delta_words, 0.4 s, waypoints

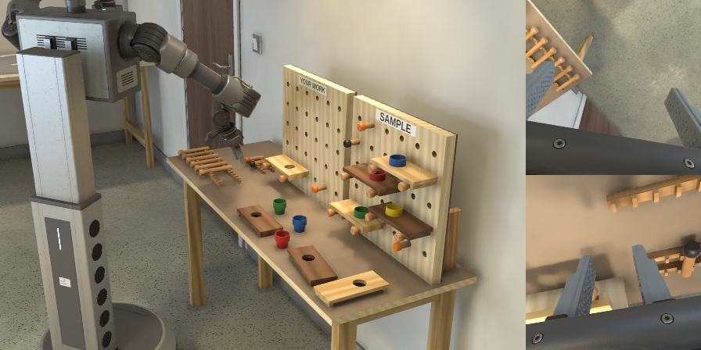R -98 966 2542, 33 93 16, -44 -1 90, 38. L -589 487 2602, 0 100 0, -93 0 38, 110. Base. Camera 1076, 0 38 93, 100 1 0

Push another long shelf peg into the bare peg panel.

R left 121 down 42 away 82 tipaway 2 tipright 4 L right 0 B500500500
